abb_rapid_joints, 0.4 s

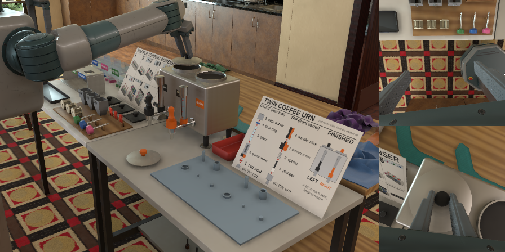R joints 99 7 -98 57 -96 71 -134, 850 -4 346, 42 5 -91, 12 -99 0, 29. L joints 125 80 -99 119 -72 109 -138, 419 473 431, 0 0 -100, 0 -100 0, 128. Torso joints 758. Base. Camera -402 -1267 790, 65 64 -41, 71 -71 1
T_ROB_R: MoveAbsJ [99.3,6.7,-97.6,57.0,-96.3,71.2,-134.3], vmax, fine, tool0;
T_ROB_R: g_MoveTo 28.7;
T_ROB_L: MoveAbsJ [125.0,80.1,-98.5,119.1,-71.7,109.5,-138.2], vmax, fine, tool0;
T_ROB_L: g_MoveTo 128.0;
Set_torso [758.4];
Set_base [0.0,0.0,0.0];

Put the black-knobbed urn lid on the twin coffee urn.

T_ROB_R: MoveAbsJ [99.2,6.7,-97.7,57.2,-96.5,71.1,-134.1], vmax, fine, tool0;
T_ROB_R: g_MoveTo 0.0;
